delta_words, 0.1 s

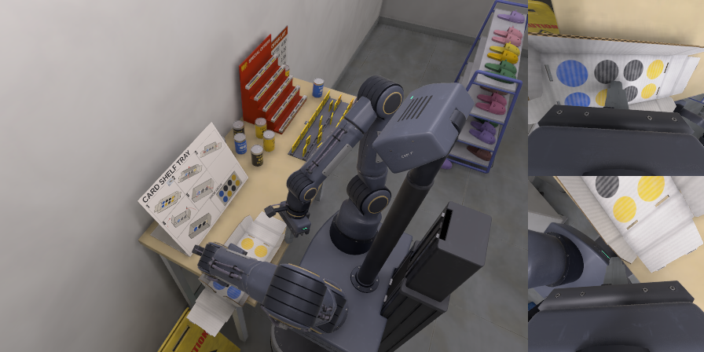R 62 986 518, -14 97 -22, -44 14 89, 0. L -96 1010 431, 18 94 30, 50 -35 79, 0. Base. Camera 1851, -1 79 62, 100 2 0

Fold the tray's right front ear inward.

R left 32 down 1 away 10 tipaway 1 ccw 4 tipleft 1 open 1 L down 5 tipaway 0 B500500500
